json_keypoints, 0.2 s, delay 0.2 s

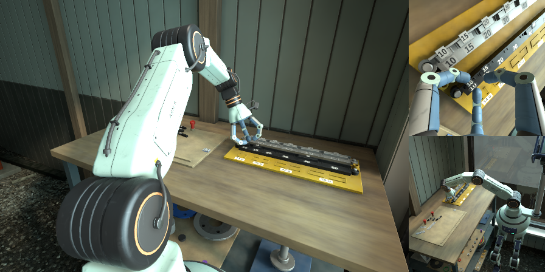R -45 -615 44, -48 5 -88, -39 88 26, 28, tips 0 -22 133, 19 11 132, -19 11 132. Base. Camera -267 171 414, 43 -81 -40, -88 -47 0
{"arm": {"points": [12.5, -620.9, 149.4, -35.6, -636.3, 37.9, -54.1, -594.0, 50.3], "thumb": [0.0, -21.8, 133.0], "index": [18.9, 11.1, 132.3], "middle": [-19.0, 11.2, 132.1]}, "base": [0.0, 0.0, 0.000]}

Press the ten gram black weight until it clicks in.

{"arm": {"points": [-15.9, -617.3, 163.6, -28.9, -632.6, 43.8, -45.5, -598.6, 47.3], "thumb": [0.0, -16.8, 132.0], "index": [14.9, 9.1, 132.3], "middle": [-15.0, 9.2, 132.1]}}
